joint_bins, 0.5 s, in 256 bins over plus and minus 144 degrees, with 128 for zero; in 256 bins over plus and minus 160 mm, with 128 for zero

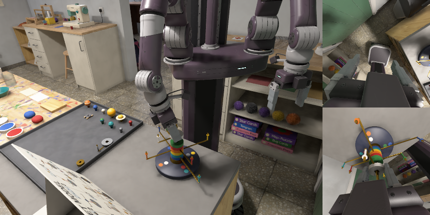R joints 25 27 35 94 27 37 34, 387 -273 147, -4 32 -94, -99 -12 0, 47. L joints -12 14 29 106 0 31 12, 396 119 218, 0 0 -100, 0 -100 0, 94. Torso joints 764. Base. Camera 990 -377 621, -85 9 -51, 14 99 -6

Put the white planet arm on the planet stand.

128 129 128 127 128 127 127 99 128 128 128 128 128 128 128 255 128 128 128 128
